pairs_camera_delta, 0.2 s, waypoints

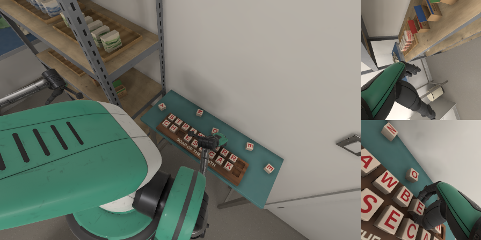R 198 145 904, 18 63 75, 59 -68 43, 31, tips 15 24 124, 24 70 125, 7 70 126, -10 43 56, -22 42 51. L -619 -120 808, -72 52 46, 2 68 -73, 96, tips 15 12 123, 21 -106 124, 4 -106 125, -13 -107 122, -28 -104 102. Base. Camera 879, 5 -52 -85

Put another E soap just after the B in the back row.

R: position x=+0 y=+0 z=+0 rotation rx=+0.4 ry=-0.6 rz=+0.3 grip=-14 thumb thumb_x=+1 thumb_y=+14 thumb_z=-3 index index_x=-1 index_y=-6 index_z=-1 middle middle_x=+0 middle_y=-8 middle_z=-2 ring ring_x=+0 ring_y=-1 ring_z=+0 little little_x=+0 little_y=+0 little_z=+0 | L: position x=+0 y=-1 z=+0 | base forward=+0 left=+0 turn_left=+0.0
